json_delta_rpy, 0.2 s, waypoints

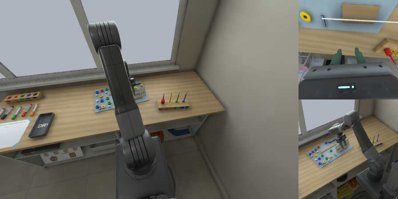R 529 5 125, -41 -12 -90, 28 -96 0, 42. Base. Head -11 49. Camera -91 -15 764, 64 -13 -75, -20 -98 0

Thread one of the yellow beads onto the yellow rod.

{"arm": {"position": {"x": 11.7, "y": 49.4, "z": -16.0}, "rotation": {"roll": 0.2, "pitch": 0.0, "yaw": 4.0}}}
